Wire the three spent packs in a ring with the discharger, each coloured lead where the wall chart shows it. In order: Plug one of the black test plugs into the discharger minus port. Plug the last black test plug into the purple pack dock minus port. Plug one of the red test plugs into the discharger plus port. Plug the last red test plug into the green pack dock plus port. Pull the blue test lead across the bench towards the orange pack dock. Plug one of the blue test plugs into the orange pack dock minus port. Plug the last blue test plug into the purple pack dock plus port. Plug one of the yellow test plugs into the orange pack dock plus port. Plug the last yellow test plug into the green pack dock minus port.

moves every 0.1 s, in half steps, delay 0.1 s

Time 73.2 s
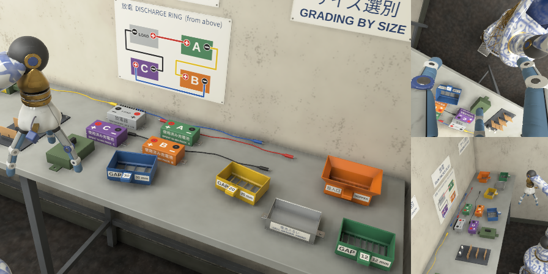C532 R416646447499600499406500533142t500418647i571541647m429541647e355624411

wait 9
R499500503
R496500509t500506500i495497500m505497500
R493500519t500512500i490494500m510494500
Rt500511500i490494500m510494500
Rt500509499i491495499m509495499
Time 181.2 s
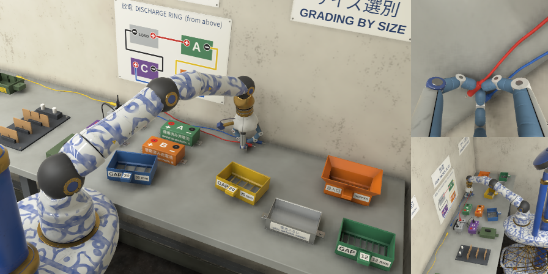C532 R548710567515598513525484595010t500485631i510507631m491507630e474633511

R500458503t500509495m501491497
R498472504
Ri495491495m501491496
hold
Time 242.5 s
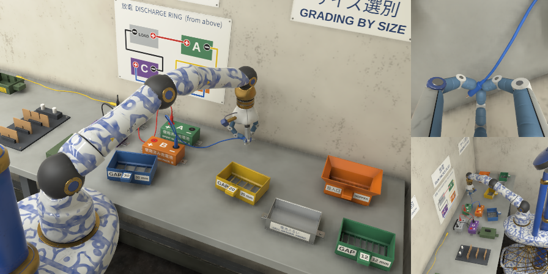C532 R545702563510599507489494599009t500485632i510507631m492508630e472631512

R483456497495484496500
R463434496489470491500
R447426498486458488500t500510495i491493493m507493493
R436424499484452487500t500512493i489492491m509492491
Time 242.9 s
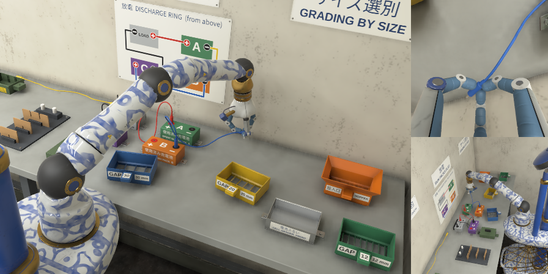C532 R543695562512599506480497598009t500486632i510507631m492507631e468623511

R432428496479450488500t500513493i488491490m510491490
R428436499478450489500t500514491i486489488m511490488
R425442501476450490500t500513492m511490489
R422450503476450490500
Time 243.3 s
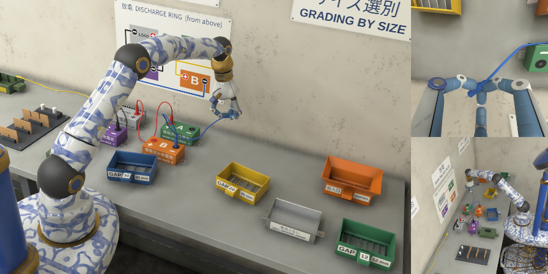C532 R528677560522598499443513581008t500487632i509509631m494508630e453607507

R421460506474452491500
R418468508473452492500
R413476512473452492500
R408484515472454495500t500512493i489490490m507490492
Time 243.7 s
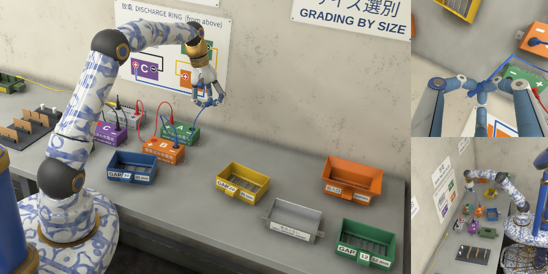C532 R511667560531595492420531551008t500487632i508509631m495508630e441598503

R406492519471454496500t500510494i491491492m505491493
R403498521471454496500
R403500521471454496500t500509495i492491493m504492494
R403502521467454498500
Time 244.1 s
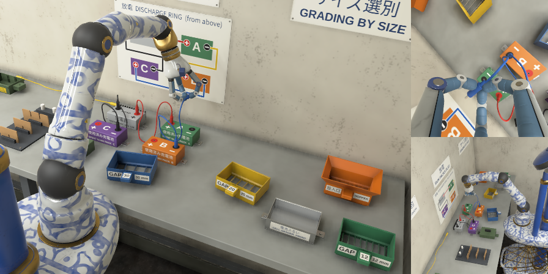C532 R491664562539591485410541513008t500486632i508509631m494508630e431594502

R404502523467456498500
R402500524466458500500
R403500521466458500500
R404504520464458501500t500510494i492490492m505491493
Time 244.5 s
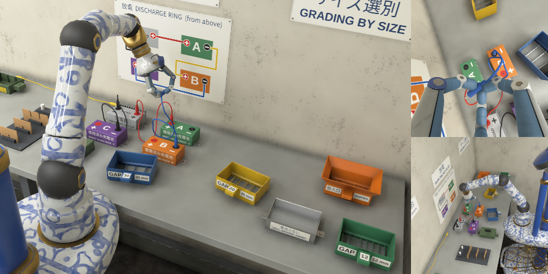C532 R470663566547585479413541472008t500486632i508509631m494508630e423595504

R404506520462458502500i493491493m504491494e466504507
R404510520463460504500
R403514519463460504500
R407522516461462503500
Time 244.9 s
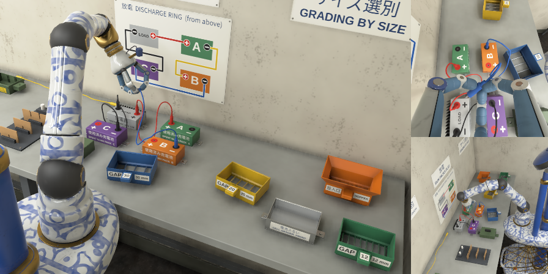C532 R449663569554579473428528437008t500486632i508509631m494508630e415598509

R410532514461464503500
R413548512460464506500i493490493
R421564509463466506500
R440582508471476503500
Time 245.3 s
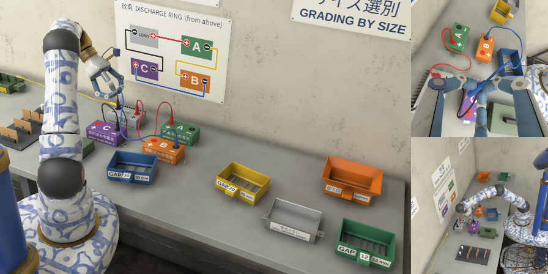C532 R430670570561572467449504414008t500486632i508509631m494508630e407606517

R459592507480484502500
R477578506490492502500
R492554506i492490492m505491494
R499532506i491491492m506492493
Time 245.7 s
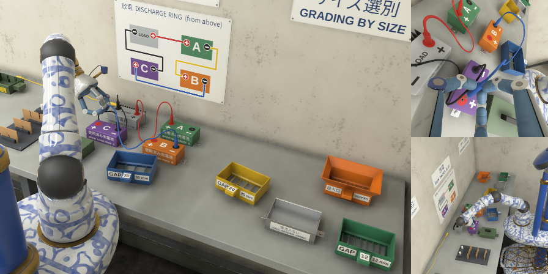C532 R420687570565567464462488408008t500486632i508509631m494508630e402616524

R499522506
hold
hold
hold
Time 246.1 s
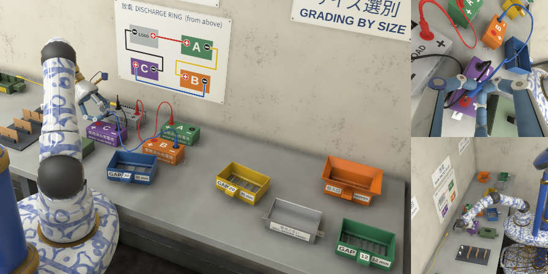C532 R420691570564568464461488408008t500486632i508509631m494508630e402617525

hold
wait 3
R499504508
hold
hold
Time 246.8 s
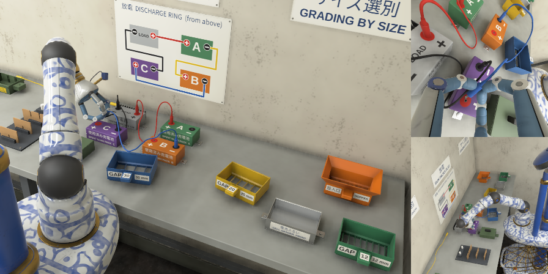C532 R421691570564568464461488408008t500486632i508509631m494508630e402617525

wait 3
R496504505
R495508503
R494510502
R493510500
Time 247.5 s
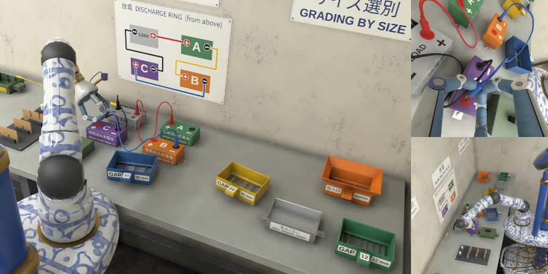C532 R420692570564568464461488408008t500486632i508509631m494508630e402618525

R493510500
R494510502
R497512502
R497510502
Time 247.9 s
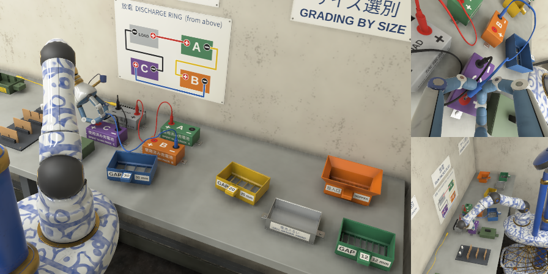C532 R419693569564568464461488408008t500486632i508509631m494508630e401618525

R497508502
R498508504
R498508504
R498508504
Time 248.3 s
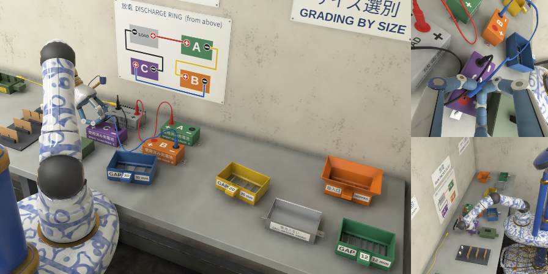C532 R419695569564568464461488408008t500486632i508509631m494508630e401618525

R496508505
R496508505
R498502504t500511494i491490492m507491493
Rt500512493i490490491m508491492
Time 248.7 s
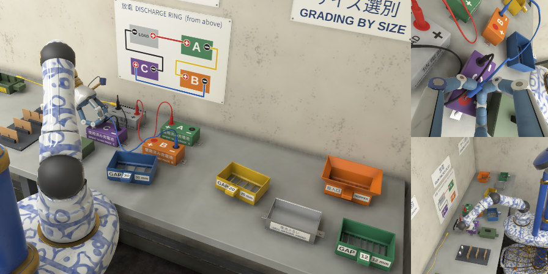C532 R419695569564568464461488409008t500486632i508509631m494508630e401618525

hold
R499504506
hold
hold
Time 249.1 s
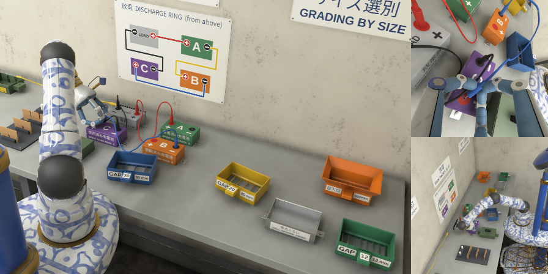C532 R419695569564568464461488408008t500486632i508509631m494508630e401618525

R497506507t500511494i492491492m506492493
R497508507
R495506506
R490502510498500501500t500512493i490489491m508491492
R485500513496500505500t500513492i488488489m509490490
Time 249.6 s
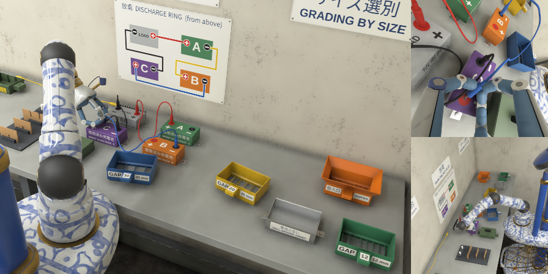C532 R419695569564568464461488409008t500486632i508509631m494508630e401618525

R481498515494500509500t500514491i487488488m511489489
R480500517494500512500
R481502518492500513500
R484504516492500513500t500515490i487488488
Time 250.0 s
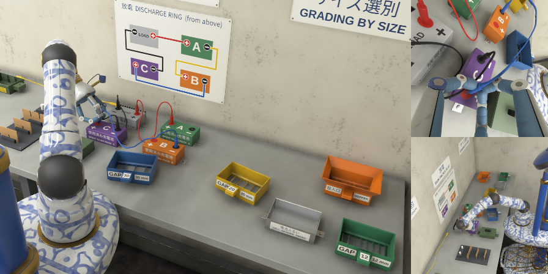C532 R416694570560570462462484409008t500486633i507509630m495508630e401620527

R486506515494500512500
hold
R493506507497500502500
hold
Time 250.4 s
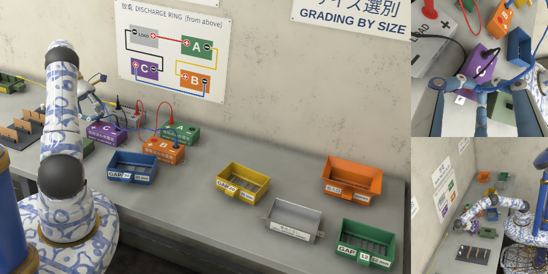C532 R414694572555572459463478410007t500485634i507508630m495508630e402622528

hold
hold
hold
hold
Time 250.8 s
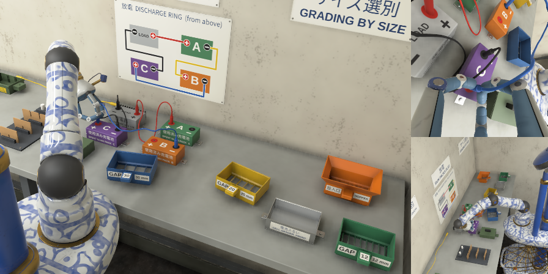C532 R414694572555572458462477410007t500485634i507508630m495508630e402623529

R497504507
R500506507
R499508506
R497510507
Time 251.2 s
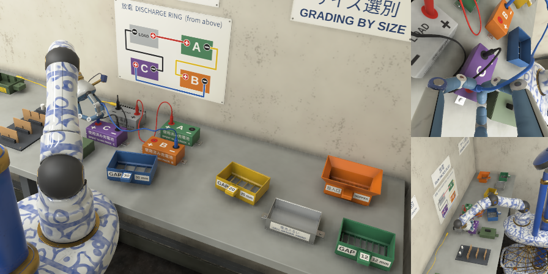C532 R414694572555572458463477410007t500486634i507508630m495508630e402623529

R497514507
R497516507
R497516507
R497514507
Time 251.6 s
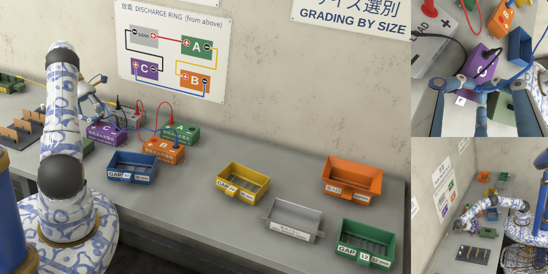C532 R415695572555572458463477410007t500486633i507507630m495508630e402623529

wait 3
R497506507t500514490i489490490m510491491
R497502507t500506495i497495497m501496497
Rt500497498i507501501m492502501
R495498506t500499499i506500502m493501502
R482482510502500503500t500496500i510502503m489503504
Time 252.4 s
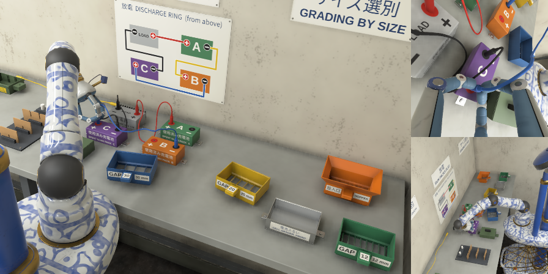C532 R414695572555572458463477410009t500485633i508508630m493508630e402623529

R466460514505502507500t500496500m492501502
R449438518513504515500i504502501m495500501
R440424522524506524500t500499500i501501500m499500500
R457410515534516525500
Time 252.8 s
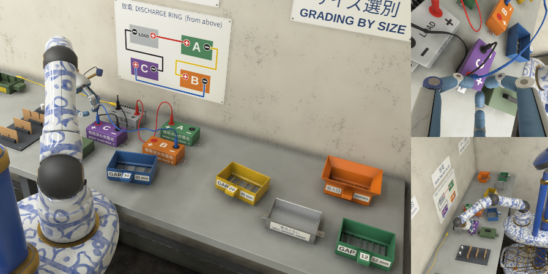C532 R409689573552576460463478410023t500481632i517509633m484510633e402620527

R481406511538528523500t500501500
R502418510537538518500
R510438515532544512500
R517462520528548505500
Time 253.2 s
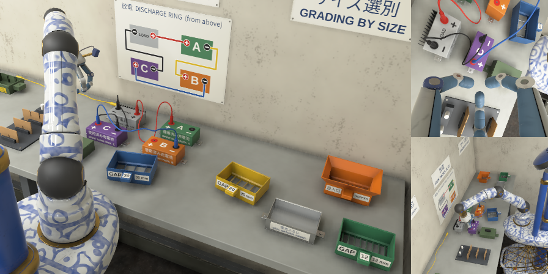C532 R402668576530593478448496414023t500481632i517510633m483510633e407606517

R522482524523550498500
R523494526521554495500
R524500527520554493500
R527502528520554493500
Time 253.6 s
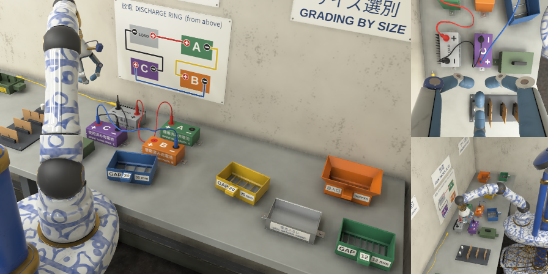C532 R406662580523596486420510441023t500481632i517510633m483510633e409602513

R527502528519554496500
R527502528519552496500
R525502529519552496500
R524504527519554496500
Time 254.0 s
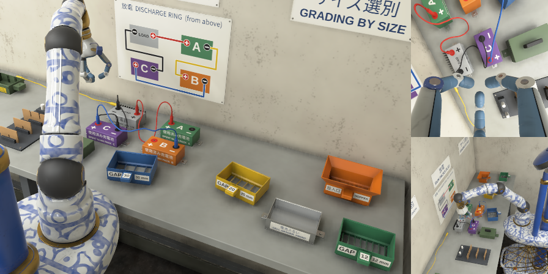C532 R412662585522597491404520480023t500481632i517510633m483510633e410603514

R524504527519554496500
R527502528518554497500
R527502528519554499500
R525502529519554499500
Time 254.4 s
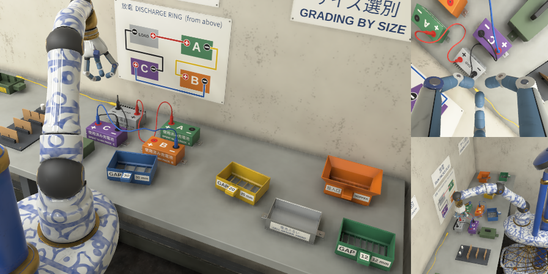C532 R418662590522598496405522523023t500481632i517510633m483510633e411604515

R524500527517554500500
R525502529518554502500
R527502528519554503500
R527502528518554502500
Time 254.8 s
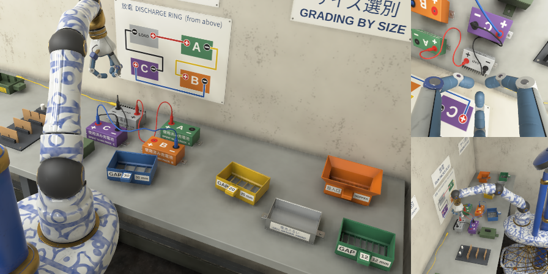C532 R423662595521598501423516561023t500481632i517510633m483510633e412605517

R525502529518554502500
R525502529519554503500
R526502526518554505500
R527502528518554505500
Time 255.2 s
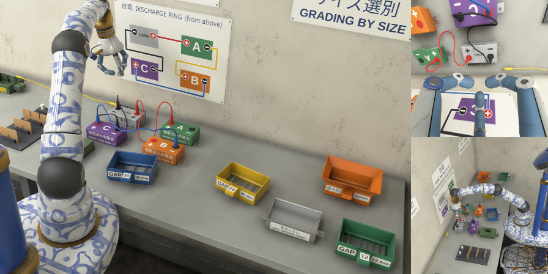C532 R429662600520598506454504589023t500481632i517510633m483510633e413607518

R525502529519554506500
R527502528519554506500
R527502528517554507500
R526502531518554509500
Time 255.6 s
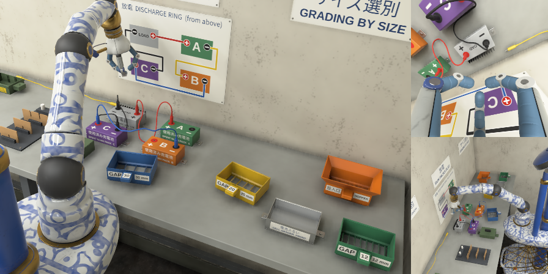C532 R434662605519598511488491599023t500481632i517510633m483510633e414609520

R525502529518552509500e508488490
R520502522515542507500
R514502520511530505500
R508500514504514502500
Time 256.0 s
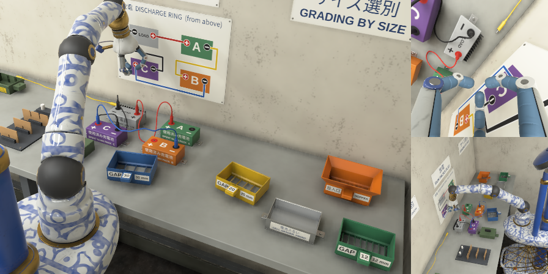C532 R440662610518597516531479592023t500481632i517510633m483510633e415612523

R501502509501504502500
hold
hold
R499502508499500498500
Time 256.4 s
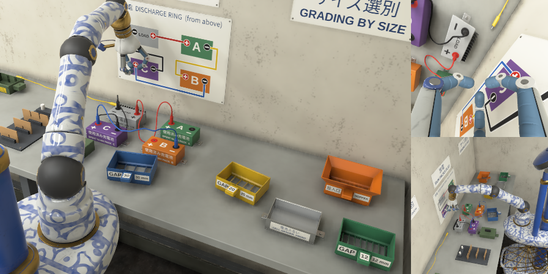C532 R441662611518597517538477590023t500481632i517510633m483510633e416612523

B500506500
B499516500
B498527499
B498535499
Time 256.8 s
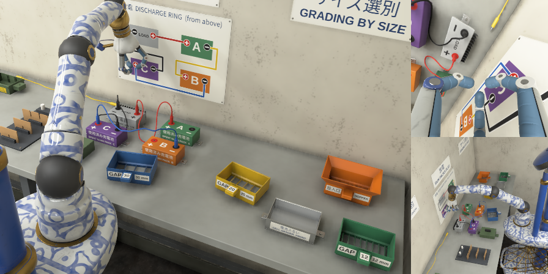C532 R439662612518597517538477590023t500481632i517510633m483510633e413613524

R499502506 B498540499
B498543500
B498542500
B498538499
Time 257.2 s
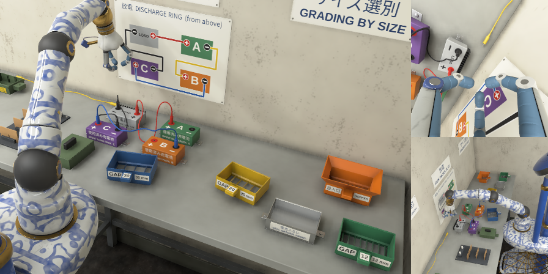C532 R422663618519597517538477590023t500481632i517510633m483510633e397612530

B498530499
B498520499
B500509500
hold
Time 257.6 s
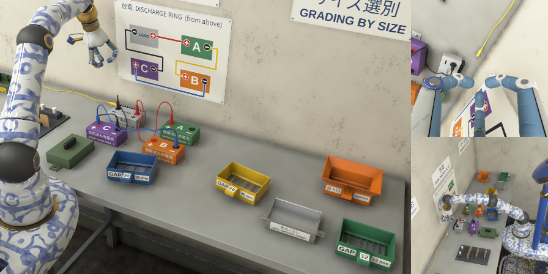C532 R410662623519597517538477590023t500481632i517510633m483510633e385609532

hold
hold
hold
hold
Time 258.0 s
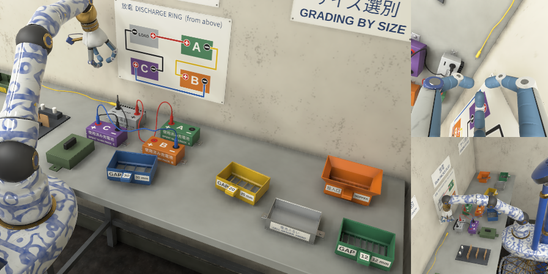C532 R410663623519597517538477590023t500481632i517510633m483510633e385609532

R505526504498500501500
R509556509497500502500
R512584514494500502500
R514602517494498502500
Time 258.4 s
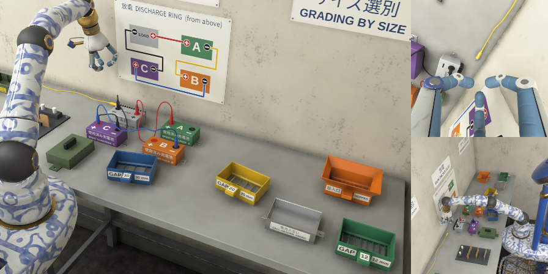C532 R411669624518597515538479590023t500481632i517510633m483510633e386611534

R514612520495498503500
R512608516497500502500
R508588511498500501500
R504564509
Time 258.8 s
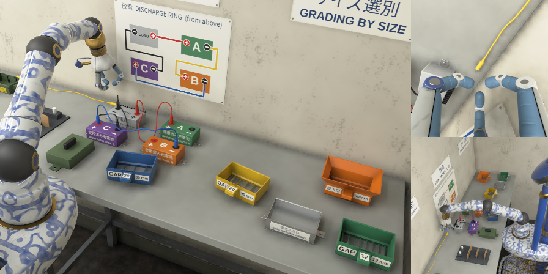C532 R414692627516598511538483591023t500481632i517510633m483510633e388621541

R502532506
hold
hold
hold
